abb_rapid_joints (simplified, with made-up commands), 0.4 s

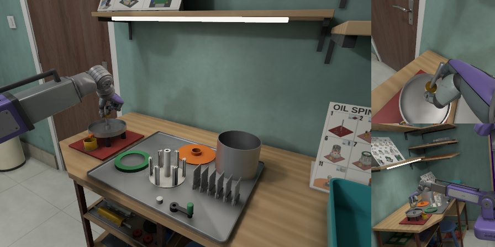R joints 5 103 129 30 -74 -14, 724 60 139, -11 36 -93, 97 26 -1, 9, tips 15 26 122, 15 68 123, 7 33 77, -8 30 70, -17 31 62. Torso joints 483. Base. Camera 193 -738 484, 75 53 -39, 59 -81 3
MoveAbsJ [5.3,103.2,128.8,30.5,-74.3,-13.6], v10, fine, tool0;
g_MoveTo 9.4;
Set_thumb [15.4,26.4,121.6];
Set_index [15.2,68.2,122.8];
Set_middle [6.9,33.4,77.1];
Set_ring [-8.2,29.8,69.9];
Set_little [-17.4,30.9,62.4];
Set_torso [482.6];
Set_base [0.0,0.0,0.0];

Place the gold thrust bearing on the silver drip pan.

MoveAbsJ [5.1,99.8,120.9,30.2,-71.2,-15.4], v100, fine, tool0;
g_MoveTo 0.0;
Set_thumb [15.1,35.8,118.7];
Set_index [16.1,59.2,121.8];
Set_middle [6.9,32.4,72.1];
Set_ring [-8.0,29.7,63.7];
Set_little [-16.3,30.8,58.4];
Set_base [0.0,0.2,0.0];
